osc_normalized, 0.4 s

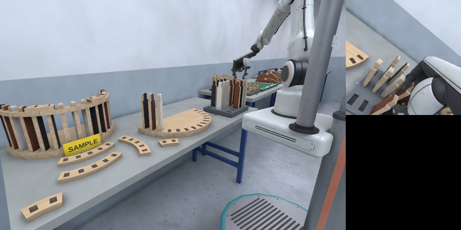R 582 -250 248, 1 0 -100, 97 25 1, 24, tips 21 35 176, 22 98 178, 9 61 105, -14 57 93, -30 55 85. Base. Camera -341 849 402, 83 -47 -31, -50 -87 -2

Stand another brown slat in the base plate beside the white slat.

[0.001, 0.010, -0.005, 0.000, 0.000, 0.000, 0.66, 0.000, 0.000, 0.000, 0.000, 0.000, 0.000, 0.000, 0.000, 0.000, 0.000, 0.000, 0.000, 0.000, 0.000, 0.000, 0.000, 0.000, 0.000]
